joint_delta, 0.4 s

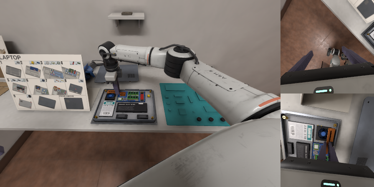R joints 86 9 -90 52 -92 87 -22, 591 -76 838, 0 0 -100, 91 -42 0, 9. L joints 109 80 -83 126 -72 108 -106, 320 340 998, 0 0 -100, 42 -91 0, 128. Torso joints 308. Base. Head -24 47. Camera 143 -33 1276, 62 -28 -73, -41 -91 0

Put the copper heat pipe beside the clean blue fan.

R512500505499505512499515 L500500500500500500500500 B500500500
